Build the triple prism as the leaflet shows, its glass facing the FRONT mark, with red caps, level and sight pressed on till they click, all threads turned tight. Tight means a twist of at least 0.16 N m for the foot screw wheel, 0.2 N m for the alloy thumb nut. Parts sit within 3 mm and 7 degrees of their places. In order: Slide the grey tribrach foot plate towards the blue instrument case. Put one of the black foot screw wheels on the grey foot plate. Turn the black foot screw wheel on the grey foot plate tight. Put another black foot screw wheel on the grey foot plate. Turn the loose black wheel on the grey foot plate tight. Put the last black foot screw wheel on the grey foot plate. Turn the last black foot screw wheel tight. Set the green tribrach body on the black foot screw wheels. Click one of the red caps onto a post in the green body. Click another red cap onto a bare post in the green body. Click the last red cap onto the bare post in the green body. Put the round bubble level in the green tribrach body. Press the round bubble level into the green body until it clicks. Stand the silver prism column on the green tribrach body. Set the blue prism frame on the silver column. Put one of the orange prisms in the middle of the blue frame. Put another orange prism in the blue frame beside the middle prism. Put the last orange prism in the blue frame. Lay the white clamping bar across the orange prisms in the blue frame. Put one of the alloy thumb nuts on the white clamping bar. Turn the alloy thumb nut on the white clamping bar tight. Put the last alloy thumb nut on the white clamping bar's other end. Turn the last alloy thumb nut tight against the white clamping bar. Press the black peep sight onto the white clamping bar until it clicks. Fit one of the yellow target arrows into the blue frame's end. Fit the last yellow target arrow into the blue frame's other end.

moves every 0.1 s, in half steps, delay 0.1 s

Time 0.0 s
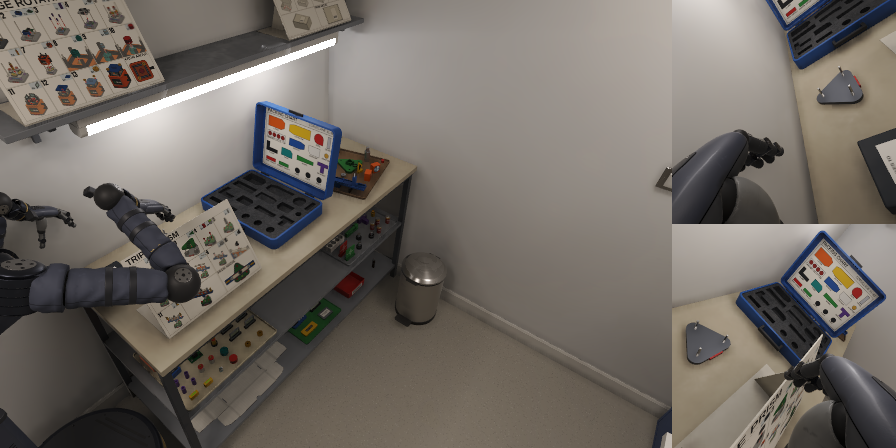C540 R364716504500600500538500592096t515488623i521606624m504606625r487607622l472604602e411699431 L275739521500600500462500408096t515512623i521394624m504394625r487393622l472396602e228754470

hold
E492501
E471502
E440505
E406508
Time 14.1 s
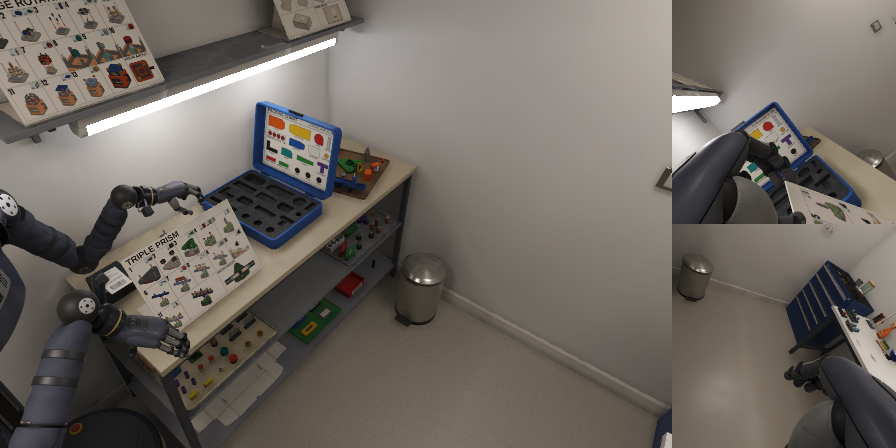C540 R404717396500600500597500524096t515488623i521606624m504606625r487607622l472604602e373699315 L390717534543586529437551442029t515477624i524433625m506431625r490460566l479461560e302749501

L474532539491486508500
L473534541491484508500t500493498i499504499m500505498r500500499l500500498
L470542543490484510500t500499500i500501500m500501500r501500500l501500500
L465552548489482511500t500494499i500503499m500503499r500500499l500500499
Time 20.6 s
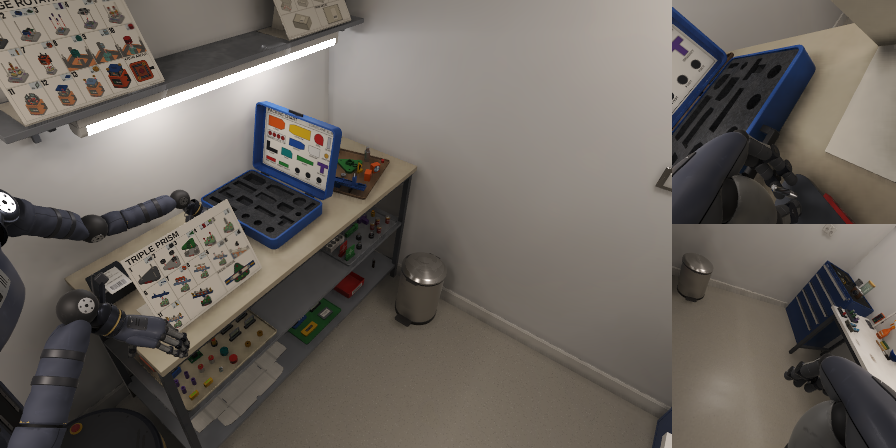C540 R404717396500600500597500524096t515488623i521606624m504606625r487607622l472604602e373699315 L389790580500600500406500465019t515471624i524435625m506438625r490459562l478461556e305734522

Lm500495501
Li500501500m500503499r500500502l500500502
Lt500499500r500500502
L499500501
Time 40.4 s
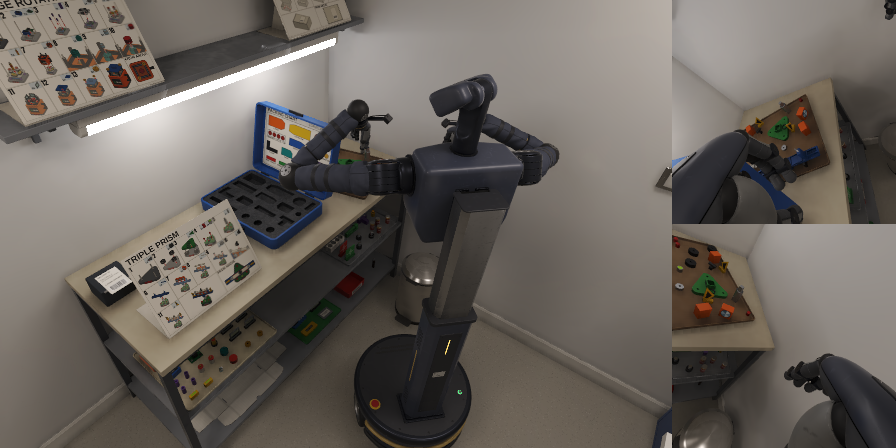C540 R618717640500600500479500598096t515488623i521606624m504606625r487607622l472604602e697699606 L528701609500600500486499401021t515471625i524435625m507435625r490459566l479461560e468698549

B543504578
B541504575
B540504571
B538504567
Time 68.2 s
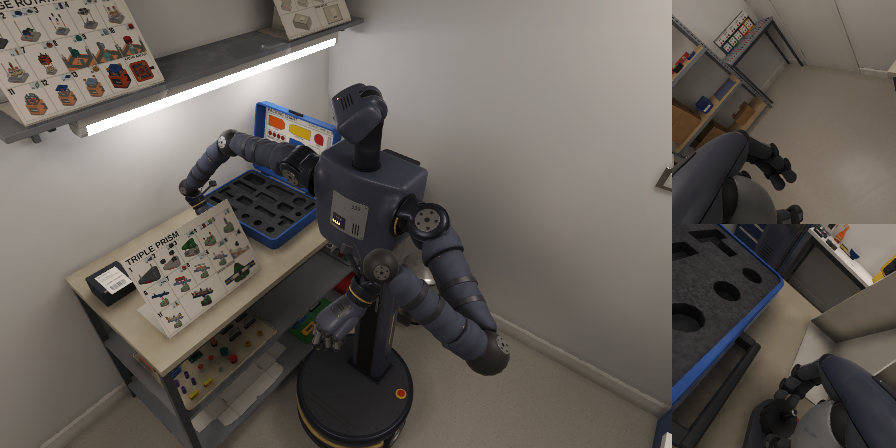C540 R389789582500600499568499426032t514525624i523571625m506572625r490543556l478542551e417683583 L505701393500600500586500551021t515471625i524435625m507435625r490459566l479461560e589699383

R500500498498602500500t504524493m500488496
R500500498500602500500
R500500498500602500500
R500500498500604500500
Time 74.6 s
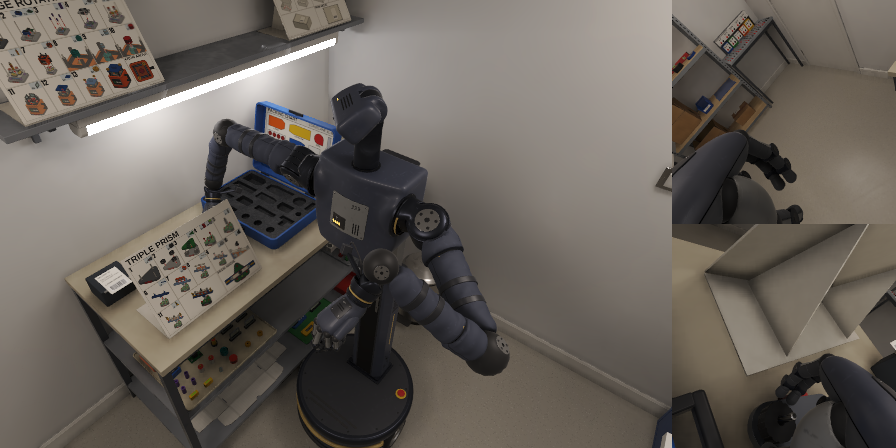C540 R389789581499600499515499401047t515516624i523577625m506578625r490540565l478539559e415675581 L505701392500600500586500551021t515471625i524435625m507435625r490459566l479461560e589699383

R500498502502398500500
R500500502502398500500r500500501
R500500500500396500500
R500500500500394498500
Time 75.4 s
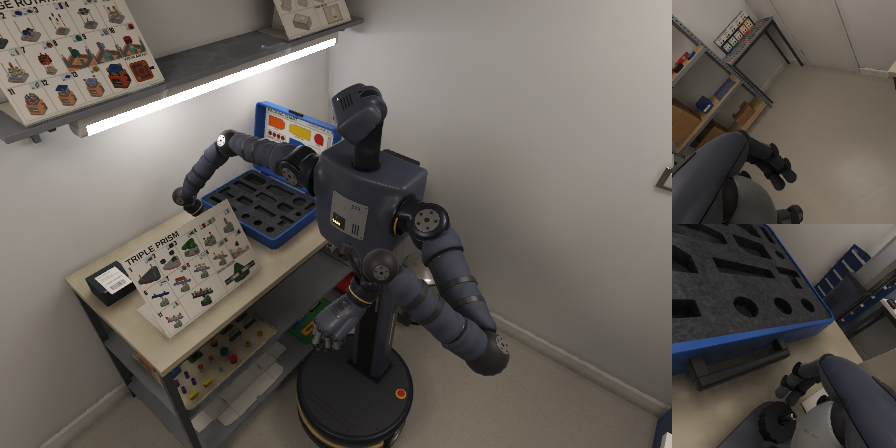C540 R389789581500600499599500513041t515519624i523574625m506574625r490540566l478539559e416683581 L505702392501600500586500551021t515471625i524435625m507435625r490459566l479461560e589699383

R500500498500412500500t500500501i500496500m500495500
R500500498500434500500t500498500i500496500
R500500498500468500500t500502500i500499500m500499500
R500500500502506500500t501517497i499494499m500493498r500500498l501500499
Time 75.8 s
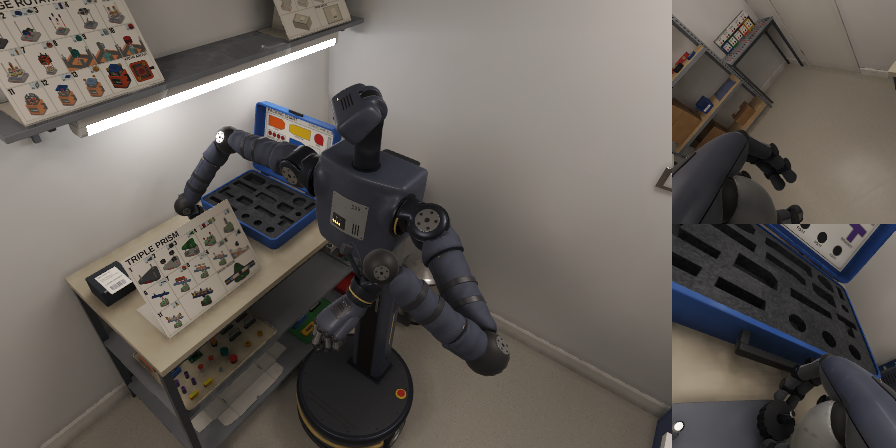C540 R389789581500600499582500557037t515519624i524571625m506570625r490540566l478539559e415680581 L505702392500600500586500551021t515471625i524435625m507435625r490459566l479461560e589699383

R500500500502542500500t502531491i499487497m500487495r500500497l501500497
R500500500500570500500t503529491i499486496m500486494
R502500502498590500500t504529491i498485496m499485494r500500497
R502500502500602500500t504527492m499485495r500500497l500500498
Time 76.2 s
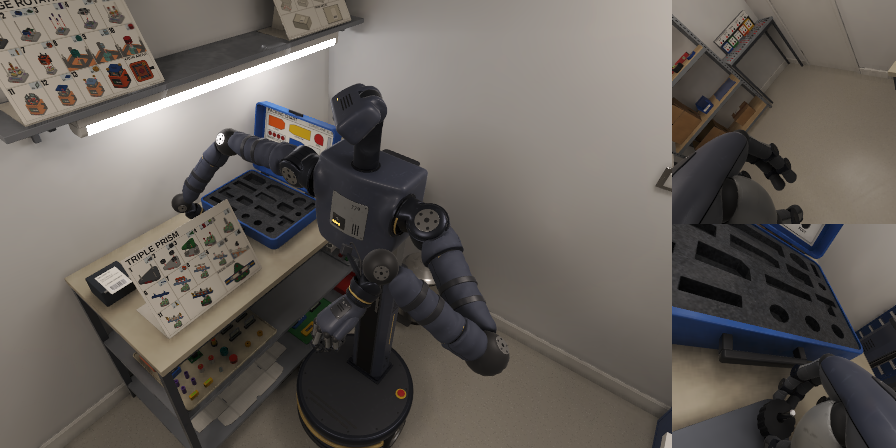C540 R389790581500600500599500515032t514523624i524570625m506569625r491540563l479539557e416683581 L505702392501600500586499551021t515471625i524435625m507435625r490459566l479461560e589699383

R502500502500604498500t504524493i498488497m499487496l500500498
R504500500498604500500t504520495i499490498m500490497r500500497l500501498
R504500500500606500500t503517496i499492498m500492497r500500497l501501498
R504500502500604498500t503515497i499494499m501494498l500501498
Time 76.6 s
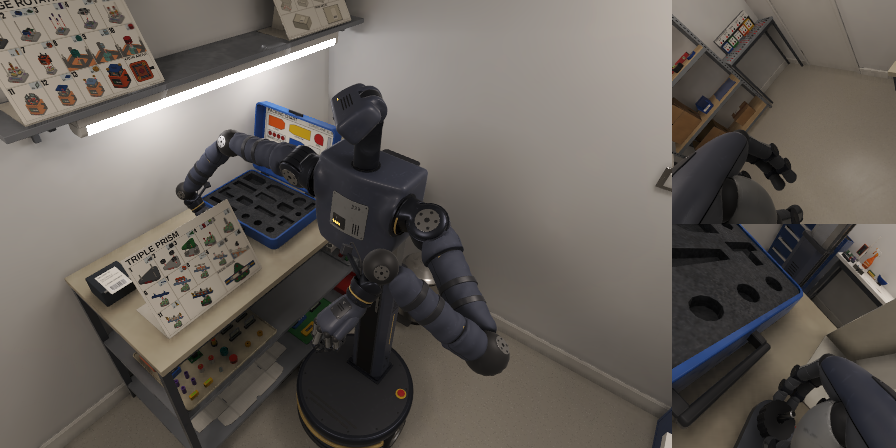C540 R389790581500600500581500442032t514522624i524569625m506568625r491540559l479540554e417683582 L505702392500600500586500551021t515471625i524435625m507435625r490459566l479461560e589699383

R504500502498602500500t503513497i499495499r499501498l500501498
R504500500500602500500t503512498m500495498l500500498
R504500500500602500500i499495499r499501499l500501498
R504500500500602500500t504513498m500494498r500501499
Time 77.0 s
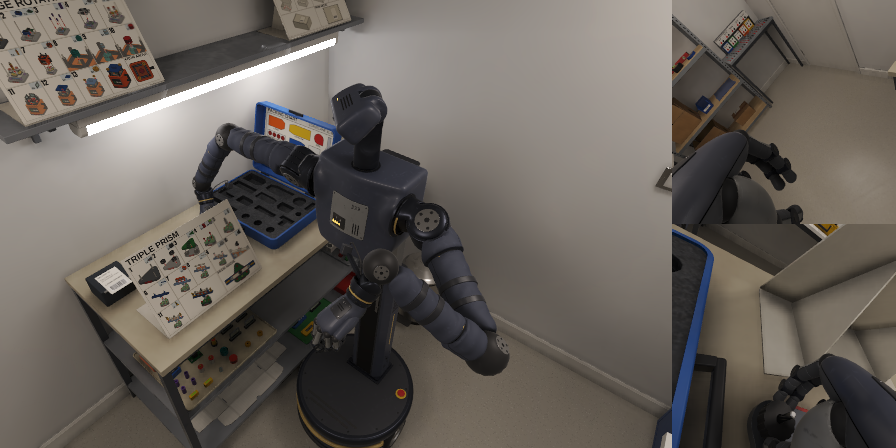C540 R389789581500600500529500404033t514521624i524570625m506569625r490541558l479541552e416678582 L505702392501600500586499551021t515471625i524435625m507435625r490459566l479461560e589699383

R504500500500604500500t504515497i499494499
R506500501500600500500m500493498r500501499
R506500501500588500500r500501499
R506500501500568498500t502508499i500497499m500496499
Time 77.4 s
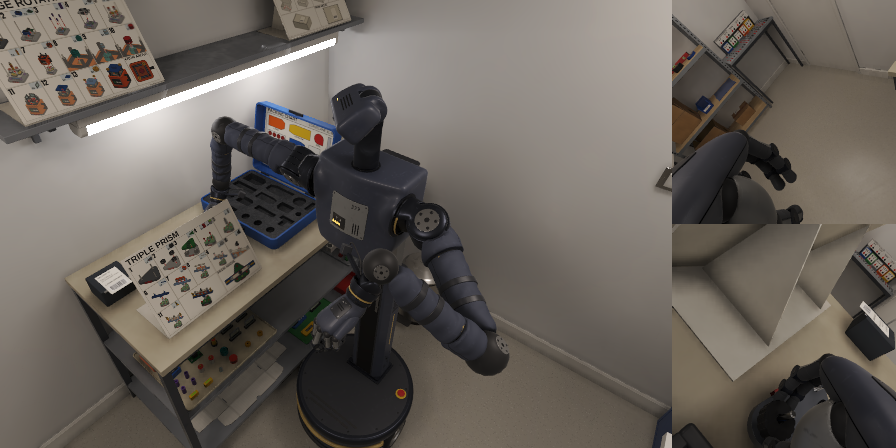C540 R388790581499600500451499413033t514522624i523570625m506569625r490542556l478542551e414670579 L505702392501600500586499551021t515471625i524435625m507435625r490459566l479461560e589699383

R506500501500540498500t500501500i500499500m500499500r500500501e493490489
R506500501500518500500t500498500i500501500m500501500r500499501
Rt501497500i500502500m500502500
R506500501500502500500t501496500i500504500m500503499
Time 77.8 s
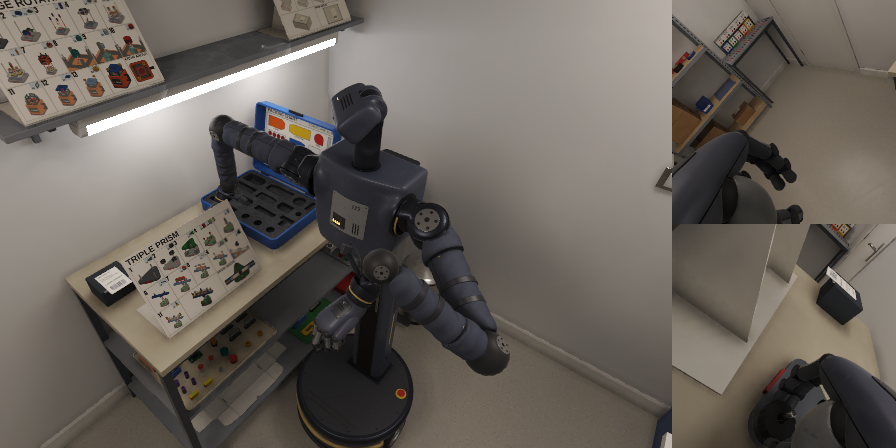C540 R389789581500600499435499424037t514520624i524572625m506571626r490541557l478542551e413668578 L505702392500600500586500551021t515471625i524435625m507435625r490459566l479461560e589698383

Rt501495500i500506500m500506499r500500502l500499501
Rt500497500m501507499l500498504
Rm501506500r500499506l500499503
R500500500500492500500m500502500r500499504l501499505
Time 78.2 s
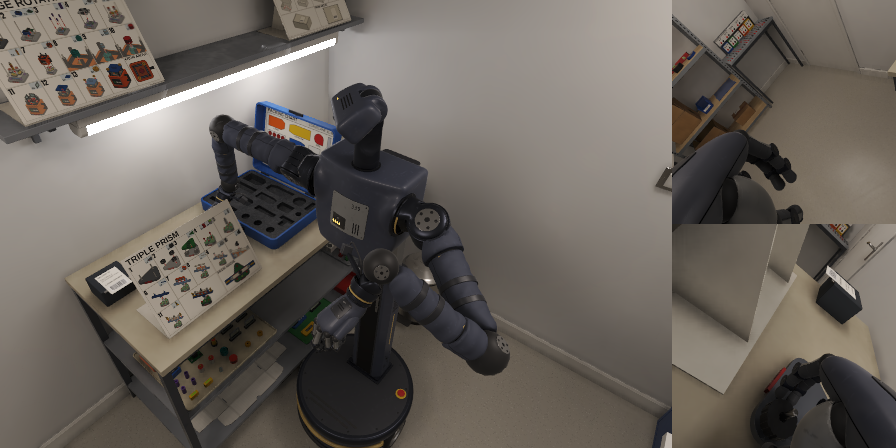C540 R389790581500600499435499424047t514516624i524577626m507579625r490541560l478540554e413668578 L505702392500600500586500551021t515471625i524435625m507435625r490459566l479461560e589698383

R498500498500464500500m500499501l500500503
R498500498500432500500t501500500m500498500r500500502l500500503
R500500500500410500500r500500502l500500502
R500500502500400500500r500500502
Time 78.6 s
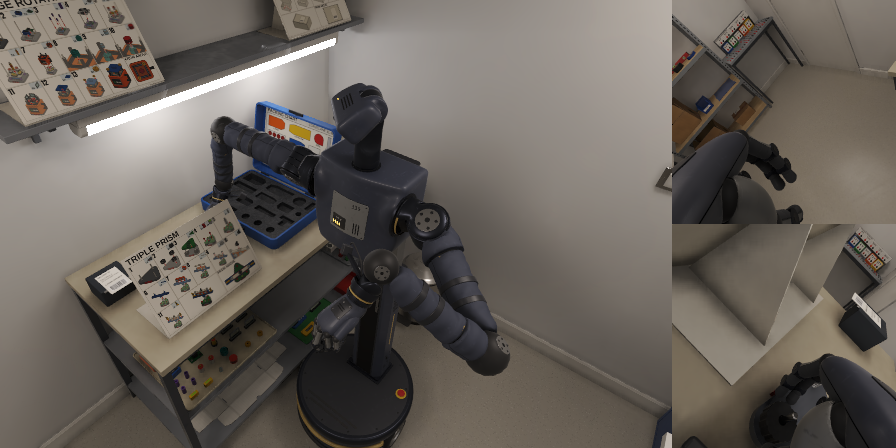C540 R389789581499600499473499404047t515516624i524578626m507578625r490540564l478540558e414672579 L505701392500600500586500551021t515471625i524435625m507435625r490459566l479461560e589698383

R500500502500396500500r500500502
R500500502500396500500l500500501
R500500502502400500500
R500500502502400500500r500500501
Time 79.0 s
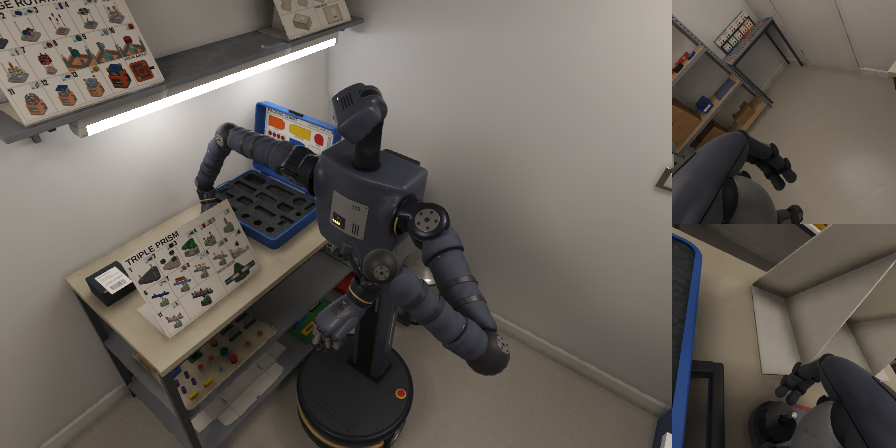C540 R389790581500600499539499408047t515516624i524578626m507577625r490540565l478540559e416677582 L505701392500600500586500551021t515471625i524435625m507435625r490459566l479461560e589698383

R500498500500396500500l501499501
R500500498500394500500
R498500498502392500500
R500500496502392500500t500505500i500495500m500495500
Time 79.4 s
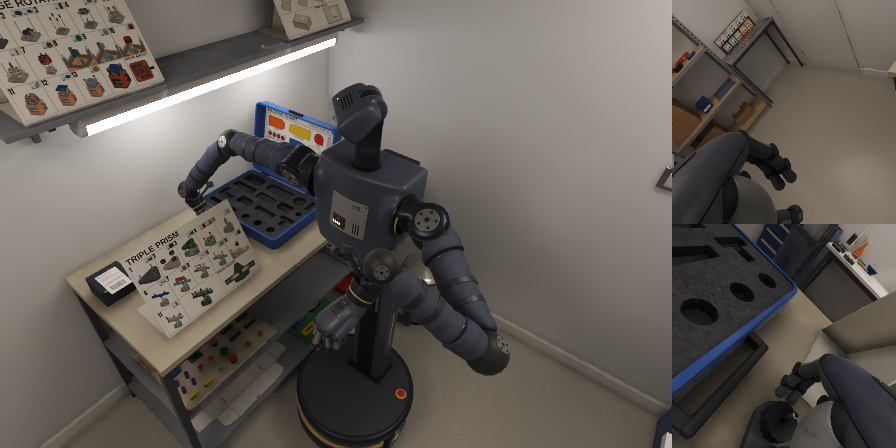C540 R389790581500600500595500470047t515516624i524578626m507577625r490540566l479539560e417685582 L505701392500600500586500551021t515471625i524435625m507435625r490459566l479461560e589698383

R500498496500392500500
R498498496500396500500t500505500i500495500
R500498498500408500500t500499500i500495500m500496500
R502498498500428500500t500506499i500497499l500500499
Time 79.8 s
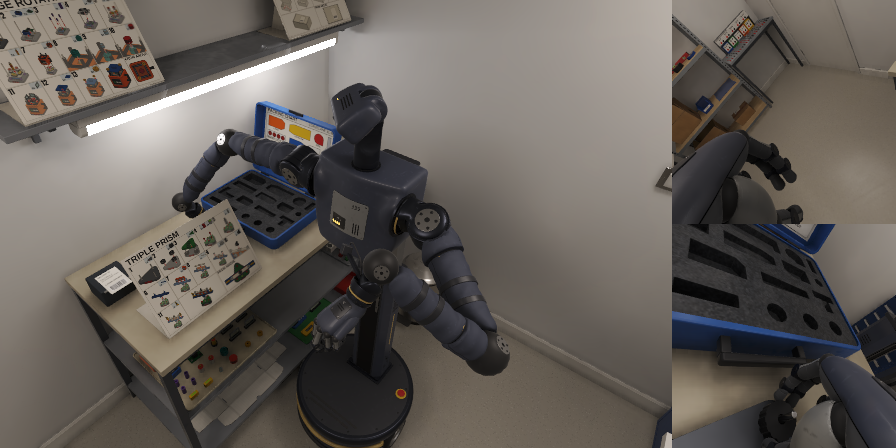C540 R389790581500600499590501543037t516520624i524572626m507572625r490540566l479539560e416682581 L505702392501600500586500551021t515471625i524435625m507435625r490459566l479461560e589698383

R500500498500462500500t501520495i499490497m499491497r500500498l500500498
R500500498500498500500t503534489i498484495m499485494r500500497l500500497
R500500500500536500500t502531490i498485496m499486495
R502500500500566498500i498484496r500500497l501501497
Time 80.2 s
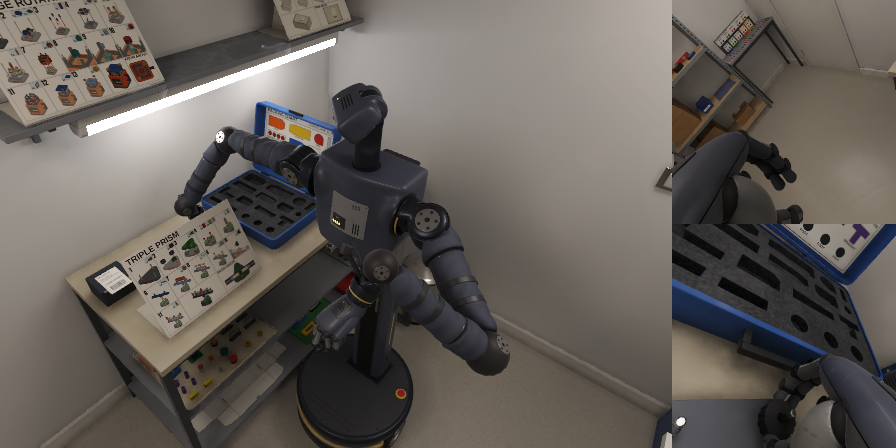C540 R389790581499600499588501548032t516523624i524570625m506570624r490540564l479539557e416682581 L505701392500600500586500551021t515471625i524435625m507435625r490459566l479461560e589698383

R502500500500588498500t502528491i498485496r500500497
R502500500500600500500t502527492i498486497m500487496l501501498
R504500500500606500500t502525493i498487497m500488496r500500497l500500498
R502500500500606500500t502522494i499490498m500490497l500500498
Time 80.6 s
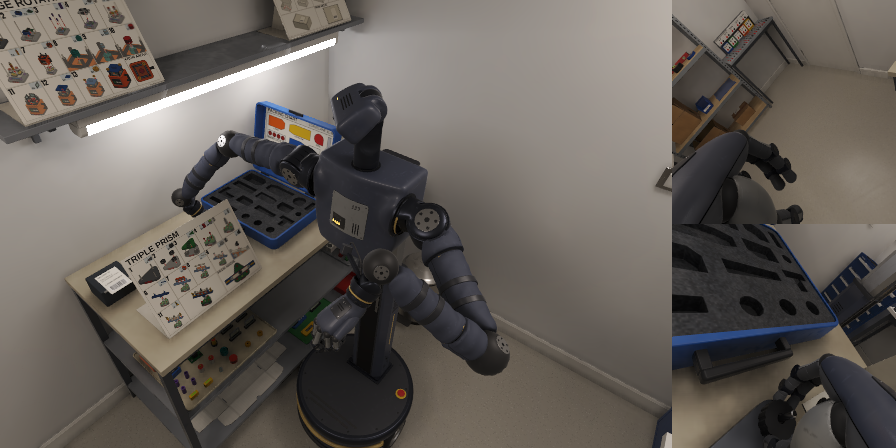C540 R389790581500600500598500479032t515522624i524569625m506569625r491540561l479540554e417685582 L505701392500600500586500551021t515471625i524435625m507435625r490459566l479461560e589698383

R502500500500606500500t502519495i499492498m500493497r500500497l500500498
R502500500498604500500t501515497i499494499m500494499l500501498
R502500500498602500500t501513498m500495499r499501498
R502500498500598500500
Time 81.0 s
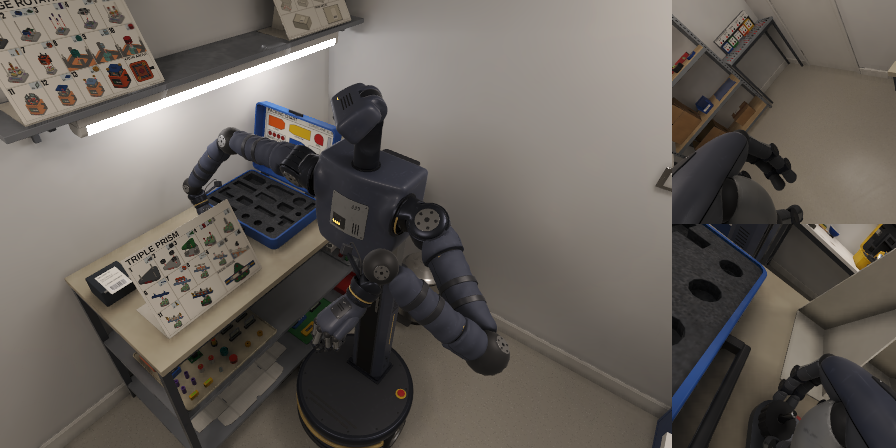C540 R389790581500600499563499423033t514522624i524569625m506570625r491540558l479540552e417682583 L505702392500600500586500551021t515471625i524435625m507435625r490459566l479461560e589698383

R502502498500598500500t503512498i499495499m500494498l500501499
R502502498500600500500m500495498r500502499
R502502498500602500500t503511498
R502502500500600500500t503512498
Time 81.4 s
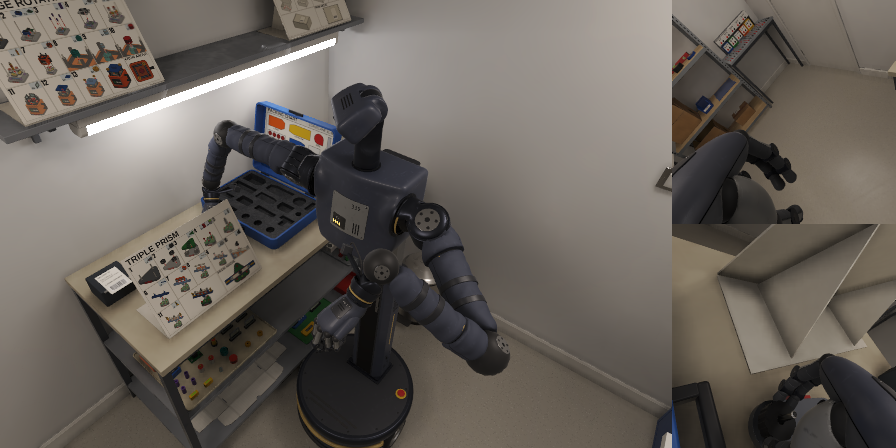C540 R389790581500600499485499401033t514521624i523569625m506570625r490542556l478542551e414673580 L505702392500600500586500551021t515471625i524435625m507435625r490459566l479461560e589698383

R504500500500590500500t502513498r500501499
R504500500500574500500t502509498i500497499m500497499
R504502500500546500500t500502500i500499500m500499500r499500500
R504502500500522500500t500498500i500501500m500501500r500499500
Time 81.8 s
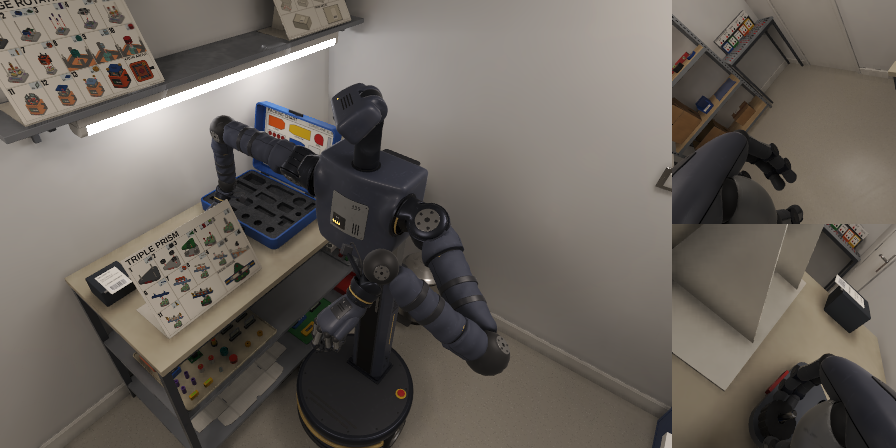C540 R389790581500600499438499421034t514522624i524570625m506571625r490542556l478542551e413669578 L505702392501600500586500551021t515471625i524435625m507435625r490459566l479461560e589698383

Rt500497500i500502500m500502500
Rt501496500i500503500m500503500
Rt500494500i500506500m500504500r500500501l500500501
Rt500496500m500505500r500499502l500499504
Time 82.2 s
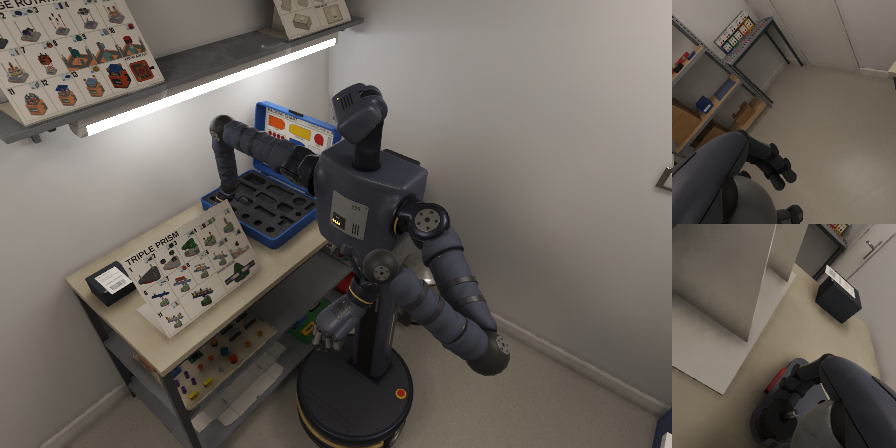C540 R389790581500600499434499425040t514519624i524573626m506574625r490542556l478542551e413669578 L505702392500600500586500551021t515471625i524435625m507435625r490459566l479461560e589698383

Rt500498500m500503500r500499506l500499503
R500498500500496500500t501500500r500499504l501498505
R500498500500470500500l500499503
R498500500500438500500r500501504l500500503
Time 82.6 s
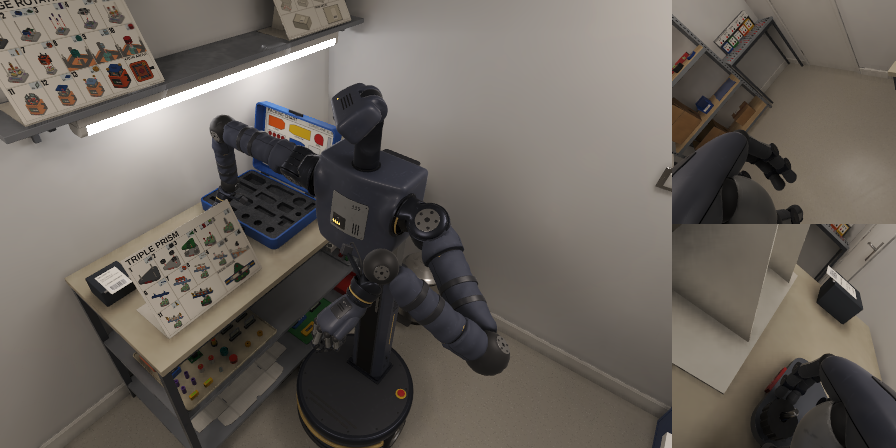C540 R389790581500600499441499419047t515516624i524577626m506578625r490540561l479540556e413669578 L505702392500600500586500551021t515471625i524435625m507435625r490459566l479461560e589698383

R498500500500412500500l500500502
R498500500500400500500
R500500500500398500500r500500502
R500500500500400500500r500499501l500500501
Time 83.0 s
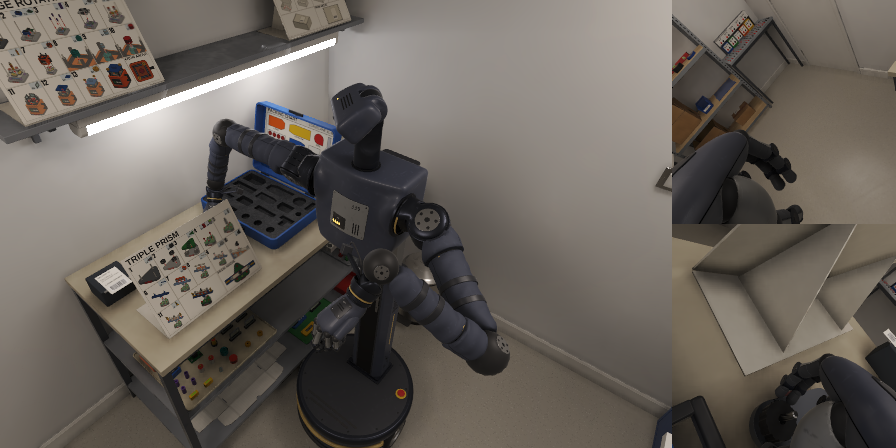C540 R389790581500600499498499400047t515516624i524577626m506578625r490541565l478540558e414673580 L505701392500600500586500551021t515471625i524435625m507435625r490459566l479461560e589698383

R500498502500402500500
R500498502502400500500
R500498500502396500500l501499501
R500500498500394500500
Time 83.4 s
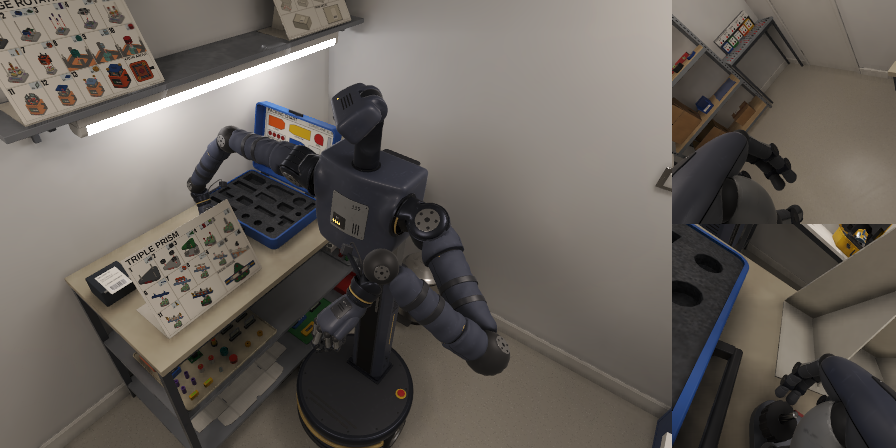C540 R389790581500600500573500431047t515516624i524577626m506578625r490540566l478539559e417683583 L505701392500600500586500551021t515471625i524435625m507435625r490459566l479461560e589698383

R498500498500392500500
R498500498500392500500t500504500i500496500m500497500
R500498498502392500500t500505500i500495500m500495500
R500498496502392500500t500505500i500495500m500495500
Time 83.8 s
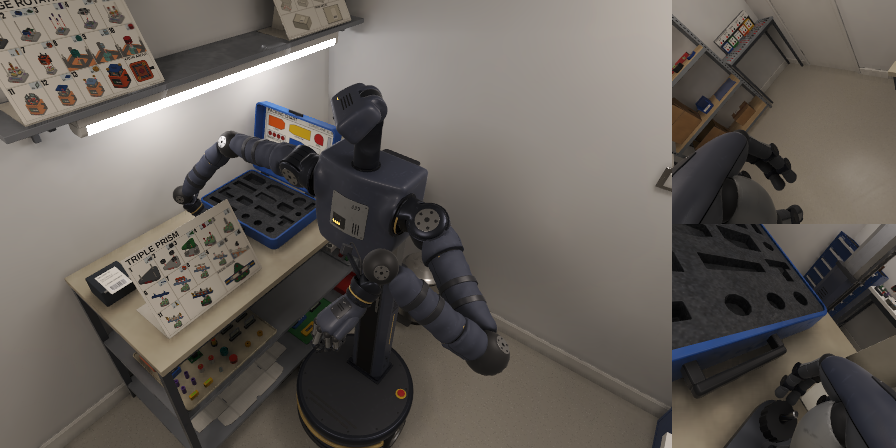C540 R389790581500600499600500494044t515517624i524576626m506576625r490540566l479539560e417685582 L505702392501600500586500551021t515471625i524435625m507435625r490459566l479461560e589698383

R500498496500402500500t500505500i500494500m500495500
R500500498500420500500t500504500i500496500m500495500
R500498498500452500500m500498499
R502500498500486500500t500517496i499492498m500493497r500500498l500501498
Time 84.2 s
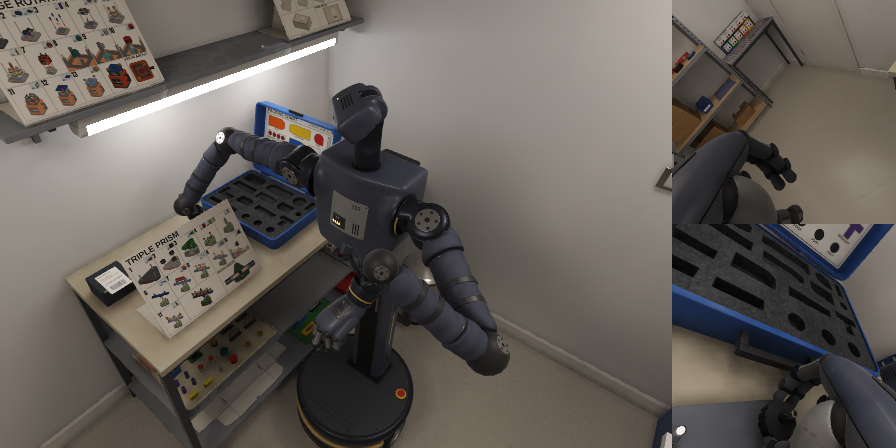C540 R389790581500600500583501556035t516521625i524571626m506571626r490540566l479539560e416681581 L505702392500600500586500551021t515471625i524435625m507435625r490459566l479461560e589698383

R502500500500524500500t501528491i498486496m499488495r500500497l500500497
R500500500500558500500t501526492i498487496m499489496l501500497
R502500500500584498500t502524493m499488497r500500497l501500497
R502498498500600500500t502521494i499488497m500489497r500500497
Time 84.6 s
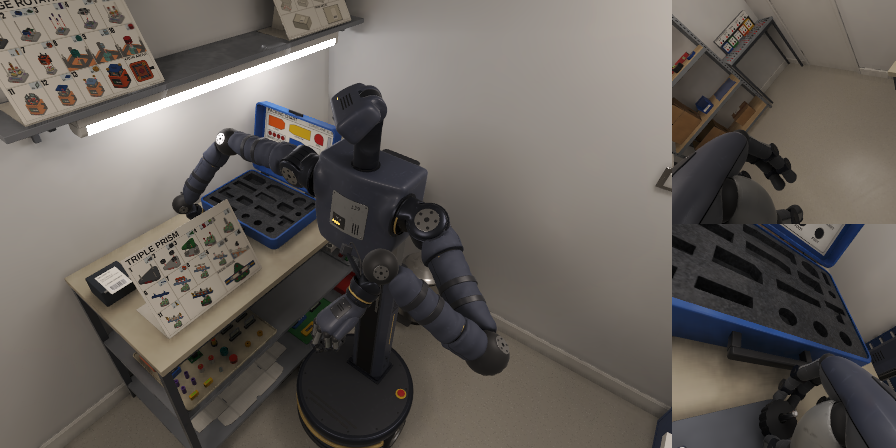C540 R388790581500600500594500533032t515523624i524570625m506571625r490540563l479539557e416682581 L505702392501600500586499551021t515471625i524435625m507435625r490459566l479461560e589698383

R504500498500606500500t502520495i499489498l500500498
R502500500498606500500t501518495i499490498m500491497r500500497l500500498
R502498500498606500500t501517496i498492498m500493498l500500498
R502500500500606500500t501515497i499493499r500501497l500501498
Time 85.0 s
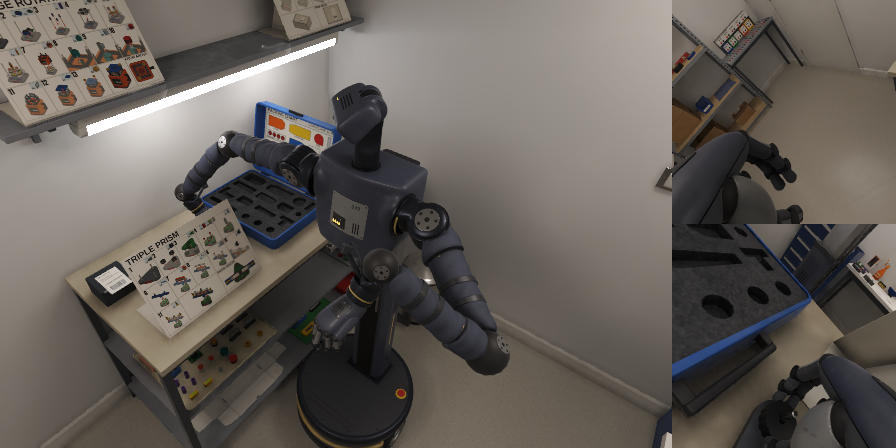C540 R389790581500600500586500449032t515522624i524569625m506570625r491540559l479539554e417684583 L505702392500600500586500551021t515471625i524435625m507435625r490459566l479461560e589698383

R500500498500602500500t502514497i499494498m500494498l500501498
R500498498500600500500t503513498i499495499m500495499
R500500498498600500500t503513498r499501499l500501499
R500500498498600500500l500501499
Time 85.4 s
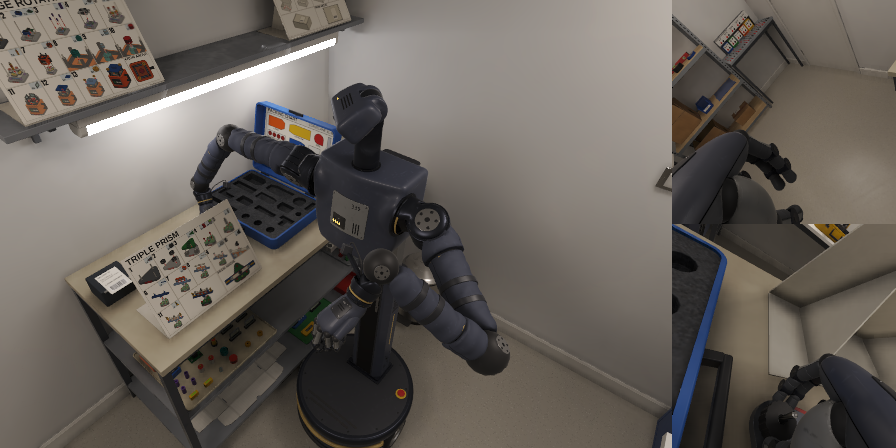C540 R389790581501600499527499404033t515522624i524569625m507570625r490541557l479541552e416678582 L505701392500600500586500551021t515471625i524435625m507435625r490459566l479461560e589698383

R500500498500602502500r499501499
R500500500500604500500t502512498r500501499l500501499
R502500500500594500500r500502499
R502500500502580500500t501509498i499496499m500496499
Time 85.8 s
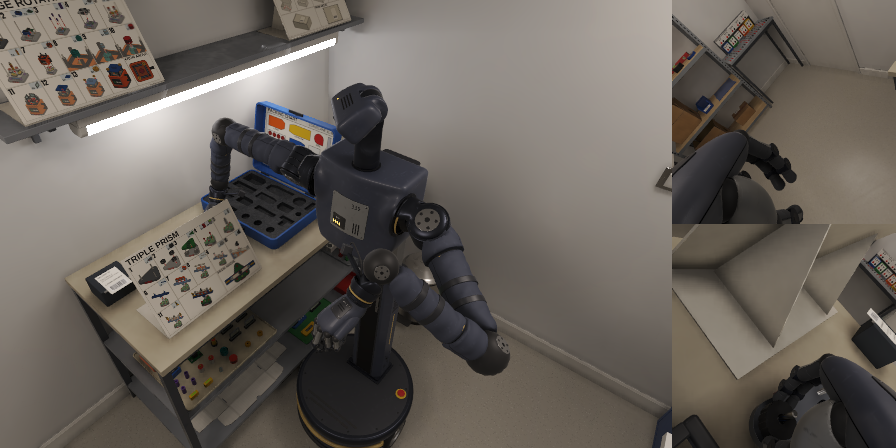C540 R389790581500600499456499410033t515522625i524570626m507570625r490542556l478542551e414671579 L505702392500600500586500551021t515471625i524435625m507435625r490459566l479461560e589698383

R502500502502554500500t500503500i500498500m500498500r499500500
R502500502500528500500t500499500i500501500m500501500r500499501l500499501
R502500502500510500500t500498500i500502500m500501500
Rt501496500i500503500m500502500
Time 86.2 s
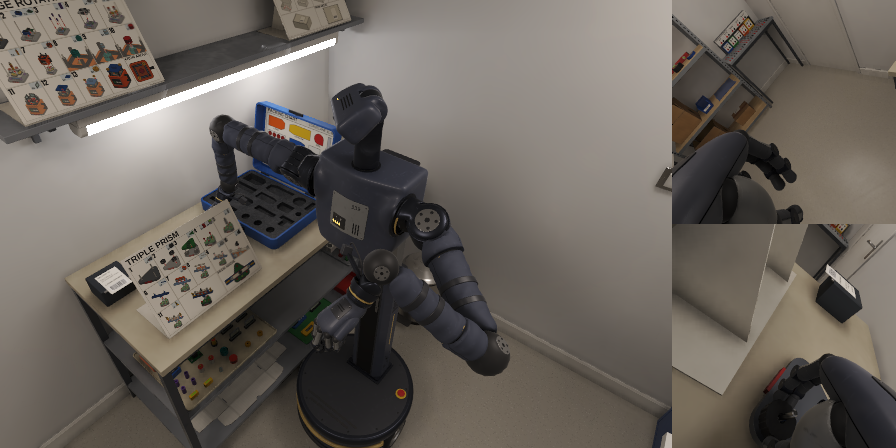C540 R389790581500600500434500425036t515521625i524572626m507573626r490542557l478541551e413668578 L505702392500600500586500551021t515471625i524435625m507435625r490459566l479461560e589698383

Rt500495500i500503500m500503500
Rt500495500i500506499m500505499r500499502l501500501
Rt500497500i500504500m500505499r500497504l501497503
R500500498t500499500m500502500r500499506l501498505
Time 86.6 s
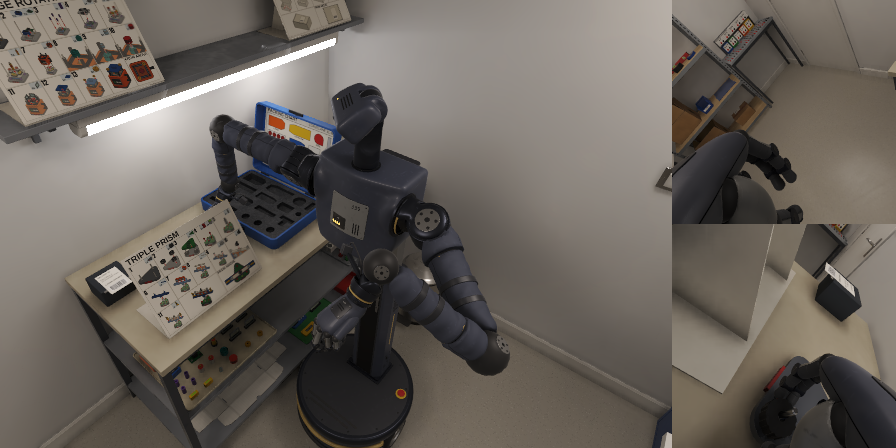C540 R389790581500600500434500425047t515516625i524577625m507578625r490541559l478540553e413668578 L505701392500600500586500551021t515471625i524435625m507435625r490459566l479461560e589698383

R500500498500494500500l500500504
R500500498500466502500r500500503l501500503
R498500498500434502500r500500502l500500502
R498500498500412500500r500500502l501499502
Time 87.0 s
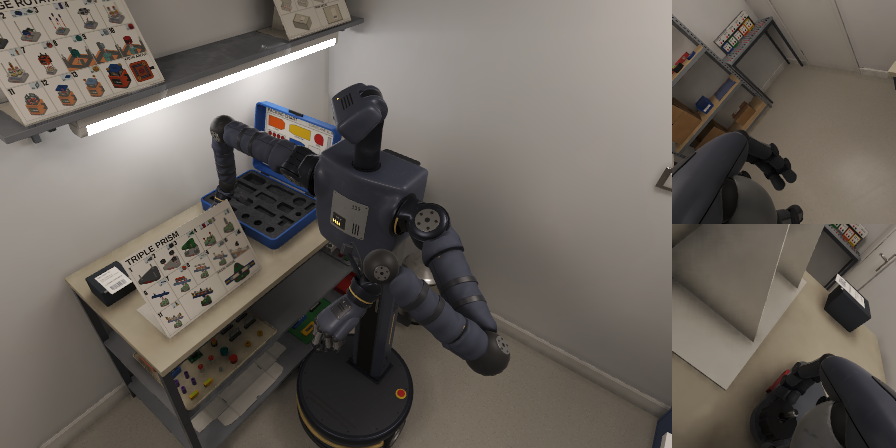C540 R389790581499600500454499411047t515516625i524578626m507578626r490540564l479539557e414670579 L505702392500600500586500551021t515471625i524435625m507435625r490459566l479461560e589698383

R498500500500402500500r500500502l500500502
R500500500500400498500r500500502
R500498500500400498500
R500498502500400500500
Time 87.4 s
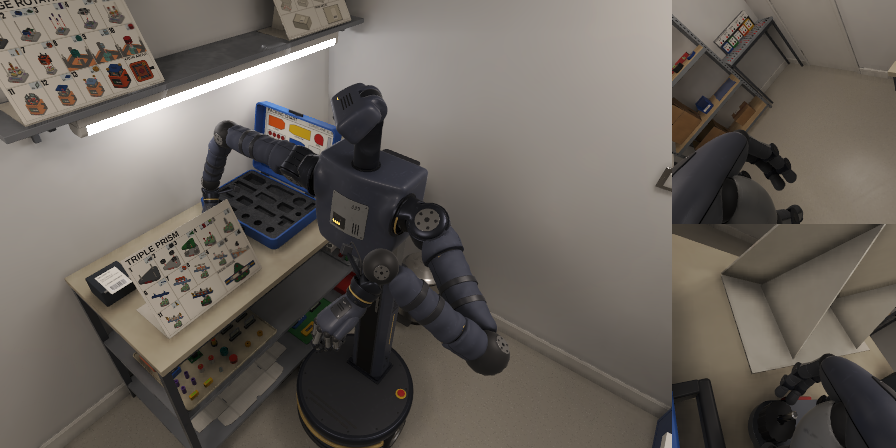C540 R389790581500600499525499403047t515516625i524578626m507578626r490540566l479539559e416677582 L505701392500600500586500551021t515471625i524435625m507435625r490459566l479461560e589698383

R500500502500402500500
R500500500500400500500
R500500498502398500500
R500498498502394500500
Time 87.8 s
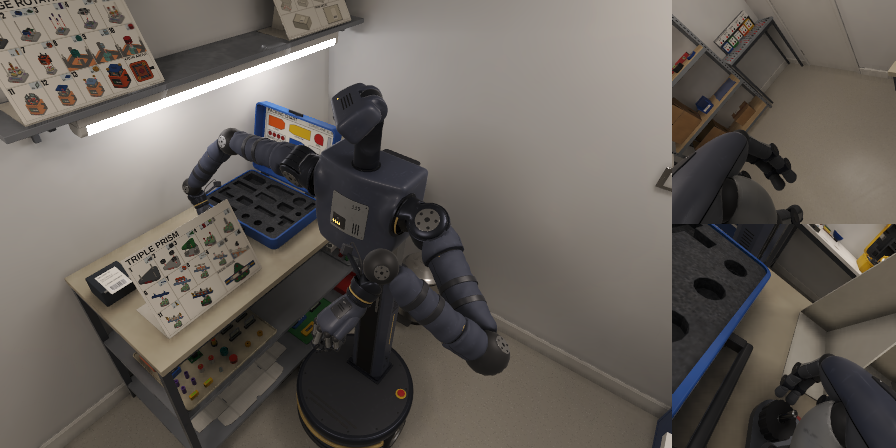C540 R389790581499600500584500446047t515516625i524578626m507578626r490540566l479539559e417684583 L505701392500600500586500551021t515471625i524435625m507435625r490459566l479461560e589698383

R500498496500390500500t500502500i500497500m500498500
R500498496500390500500t500505500i500494500m500494500
R500498496500390500500t500505500i500493500
R500498498500398500500t500505500i500494500m500494500
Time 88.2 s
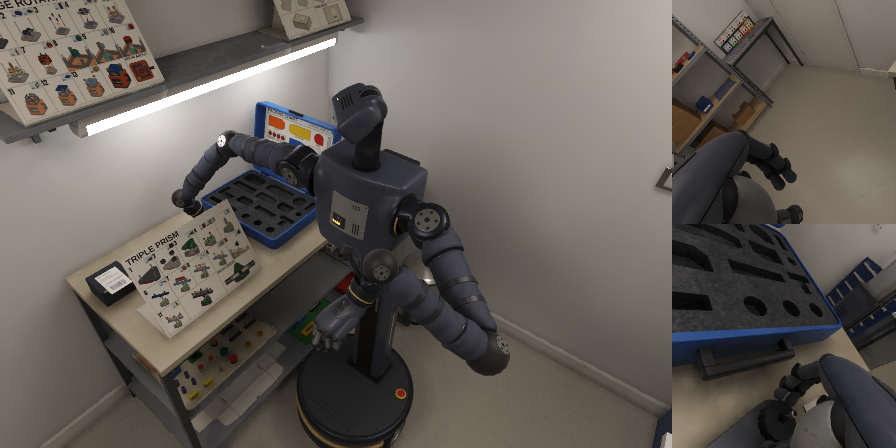C540 R389790581500600499597501523039t515519625i524573626m507573626r490540566l479539559e416684581 L505702392501600500586500551021t515471625i524435625m507435625r490459566l479461560e589698383

R500500498502414500500t500505500m500496500
R500500498502444500500t500507499i499495499m499496499
Rt501517496i498489497m499492497r500500497l500501498
R500500500500518500500t501522494i498486496m499489496l501500497
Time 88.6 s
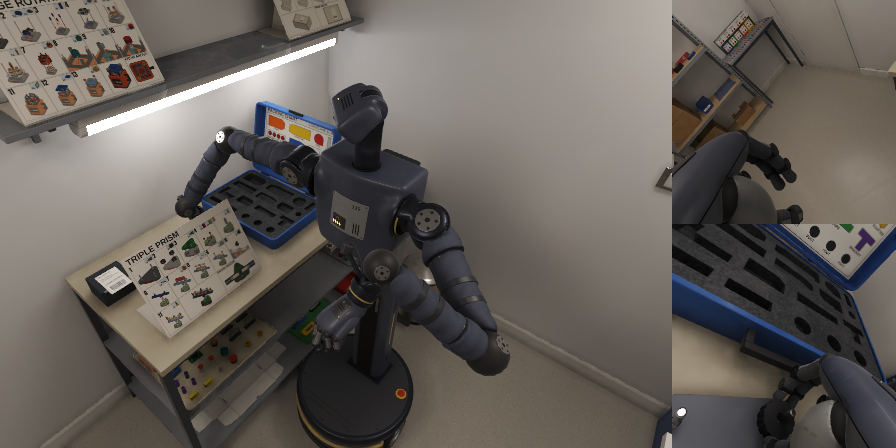C540 R389790581500600500579500562033t516522625i524571626m506570625r490540566l478539559e415681581 L505701392500600500586500551021t515471625i524435625m507435625r490459566l479461560e589698383

R500500500500554500500t501517495i499488497m500492497r500500497l501501497
R500500500500582500500t501514497i499490498m500494498r500500497l501501498
R500500500498600500500t502512497i499492498r500500497l501500498
R500500500498608500500t502511497m500495498r500500497l500500498
